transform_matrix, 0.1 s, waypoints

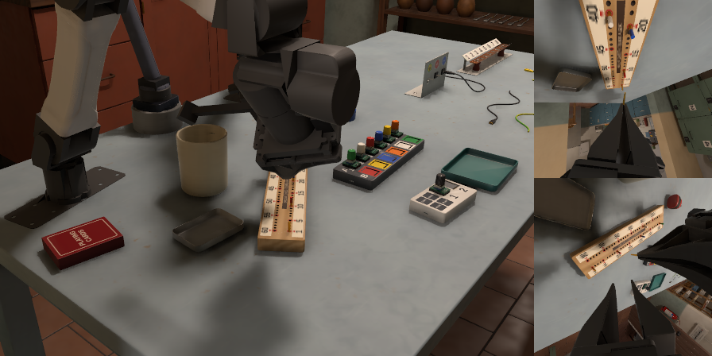R 420 -245 116, 9 62 -78, -29 77 57, 26. L 385 -184 94, 44 -59 -68, 90 33 29, 3. Camera 720 -833 441, -43 77 -46, 87 49 0
right matrix: -0.952 -0.291 0.090 0.420 -0.176 0.766 0.618 -0.245 -0.249 0.573 -0.781 0.116; gripper: 0.026
left matrix: -0.049 0.898 0.437 0.385 0.739 0.326 -0.589 -0.184 -0.672 0.294 -0.680 0.094; gripper: 0.003

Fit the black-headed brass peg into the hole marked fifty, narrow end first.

right matrix: -0.952 -0.293 0.091 0.420 -0.177 0.767 0.616 -0.245 -0.250 0.571 -0.782 0.116
left matrix: -0.230 0.903 0.362 0.381 0.672 0.416 -0.613 -0.185 -0.704 0.102 -0.703 0.080; gripper: 0.000
